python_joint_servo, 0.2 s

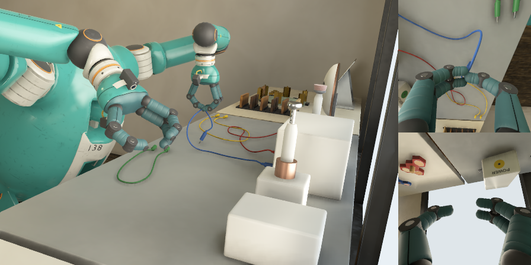R joints 79 117 -40 140 56 -67 -4, 509 -381 1003, 78 -25 -57, 31 95 1, 37, tips 0 -28 129, 12 27 130, -12 27 130. L joints 119 85 -64 138 111 -100 80, 353 229 942, 3 14 -99, -100 3 -3, 0, tips 0 9 130, 12 -3 130, -12 -3 131. Torso joints 362. Base. Camera 789 -924 1189, -35 90 -25, 92 38 8
right.servo_j([1.372, 2.042, -0.697, 2.448, 0.985, -1.173, -0.073])
right.gripper.move(0.037)
right.move_thumb(0.000, -0.028, 0.129)
right.move_index(0.012, 0.027, 0.130)
right.move_middle(-0.012, 0.027, 0.130)
left.servo_j([2.072, 1.485, -1.114, 2.409, 1.929, -1.750, 1.397])
left.gripper.move(0.000)
left.move_thumb(0.000, 0.009, 0.130)
left.move_index(0.012, -0.003, 0.130)
left.move_middle(-0.012, -0.003, 0.131)
torso.move(0.362)
base.move(0.000, 0.000, 0.000)

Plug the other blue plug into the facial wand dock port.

right.servo_j([1.372, 2.042, -0.697, 2.448, 0.986, -1.172, -0.074])
right.move_thumb(0.000, -0.027, 0.129)
right.move_index(0.012, 0.026, 0.130)
right.move_middle(-0.012, 0.026, 0.130)
left.servo_j([2.035, 1.373, -1.152, 2.439, 1.856, -1.702, 1.518])
left.move_thumb(0.000, 0.004, 0.127)
left.move_index(0.012, 0.001, 0.129)
left.move_middle(-0.012, 0.001, 0.128)
